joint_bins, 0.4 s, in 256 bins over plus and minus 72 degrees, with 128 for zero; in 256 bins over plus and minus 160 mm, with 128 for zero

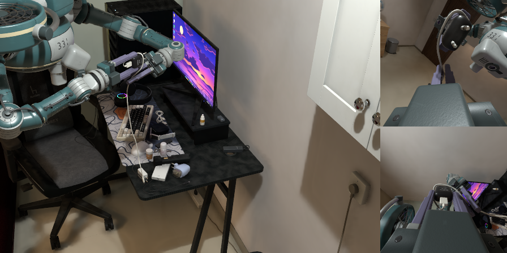R joints 46 39 -65 118 93 -9 57, 339 82 1452, 28 96 4, 1 4 -100, 42. L joints 52 44 -58 68 146 -92 -58, 312 92 1379, -35 -92 -14, -77 20 61, 6. Torso joints 929. Camera 1054 -1221 2156, -31 78 -54, 92 38 3

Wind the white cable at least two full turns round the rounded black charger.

126 127 131 128 129 126 42 102 126 136 125 142 135 132 157 26 128
